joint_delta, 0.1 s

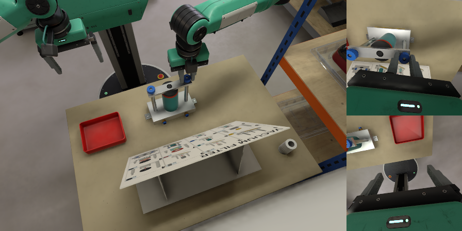R joints 96 38 -69 127 -71 106 -88, 404 -129 274, 0 0 -100, 0 -100 0, 110. L joints 90 45 -81 118 -86 98 68, 494 169 174, 0 0 -100, 11 99 0, 26. Torso joints 591. Base. Camera 888 -3 745, -44 13 -89, 34 94 -3

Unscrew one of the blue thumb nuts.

R501500500500501500500500 L508502491502504495783474 B500500500
